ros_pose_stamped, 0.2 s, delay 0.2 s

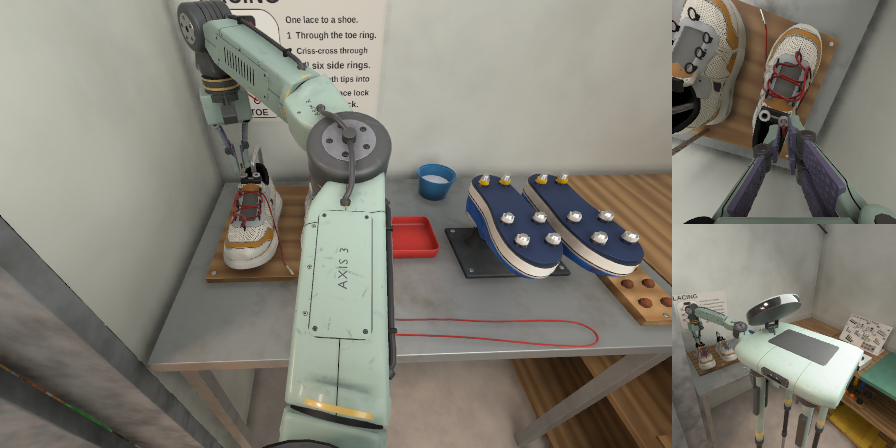R 853 4 191, 0 0 -100, -5 100 0, 10. Base. Head -17 41. Camera 236 -25 516, 72 -22 -66, -29 -96 0
pose: {position: {x: 0.8533, y: 0.0043, z: 0.1908}, orientation: {x: -0.026, y: 1.000, z: -0.001, w: 0.000}}
gripper: {position: 0.0096}
base: {forward: 0.0000, left: 0.0000, turn_left: 0.000}
head: {pan: -0.299, tilt: 0.722}

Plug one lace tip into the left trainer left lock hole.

pose: {position: {x: 0.8543, y: 0.0039, z: 0.1932}, orientation: {x: -0.026, y: 1.000, z: -0.001, w: 0.000}}
gripper: {position: 0.0138}
base: {forward: -0.0001, left: 0.0000, turn_left: 0.000}
